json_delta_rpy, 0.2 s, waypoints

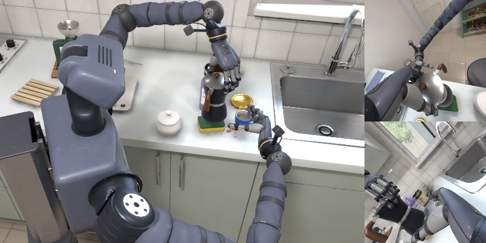R 547 90 142, -48 87 -9, 87 48 0, 96, tips 15 -13 123, 21 106 124, 4 107 125, -12 107 121, -28 105 102. L 499 184 229, -5 5 -100, -22 97 6, 80, tips 16 4 125, 21 -94 126, 4 -89 127, -12 -89 121, -27 -89 109. Base. Camera 4 -655 948, 30 67 -68, 93 -37 3

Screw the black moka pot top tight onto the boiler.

{"right": {"position": {"x": 4.4, "y": -9.0, "z": 1.8}, "rotation": {"roll": 0.0, "pitch": -0.1, "yaw": 0.1}, "thumb": {"thumb_x": 0.0, "thumb_y": 0.0, "thumb_z": 0.3}, "index": {"index_x": -0.6, "index_y": 0.1, "index_z": -0.3}, "middle": {"middle_x": 0.1, "middle_y": -0.1, "middle_z": -0.4}, "ring": {"ring_x": -0.1, "ring_y": 0.0, "ring_z": 0.0}, "little": {"little_x": 0.1, "little_y": -1.0, "little_z": 1.0}}, "left": {"position": {"x": -1.1, "y": 0.3, "z": 2.3}, "rotation": {"roll": -0.1, "pitch": 0.0, "yaw": 0.0}, "grip": 0.68, "thumb": {"thumb_x": 0.8, "thumb_y": -27.5, "thumb_z": 1.8}, "index": {"index_x": -0.8, "index_y": 15.7, "index_z": 1.2}, "middle": {"middle_x": 1.0, "middle_y": 12.0, "middle_z": -2.0}, "ring": {"ring_x": 0.0, "ring_y": -0.7, "ring_z": 0.0}, "little": {"little_x": -0.3, "little_y": -1.4, "little_z": -0.8}}}
